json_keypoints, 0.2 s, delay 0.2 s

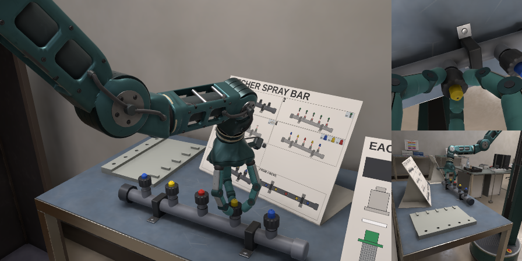R 532 96 89, -8 -24 -97, -27 -93 26, 25, tips 0 -23 152, 15 9 152, -20 11 153. Base. Camera 120 -509 556, 44 82 -37, 87 -49 -6
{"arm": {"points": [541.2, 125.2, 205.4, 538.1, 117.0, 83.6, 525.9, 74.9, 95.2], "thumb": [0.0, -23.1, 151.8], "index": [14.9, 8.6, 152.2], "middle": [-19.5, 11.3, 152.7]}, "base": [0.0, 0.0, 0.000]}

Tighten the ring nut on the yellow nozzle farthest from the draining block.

{"arm": {"points": [554.8, 113.1, 206.4, 542.6, 105.0, 86.3, 517.2, 89.8, 93.8], "thumb": [0.0, -6.0, 143.8], "index": [-9.1, -2.4, 137.2], "middle": [6.4, -4.1, 137.0]}}
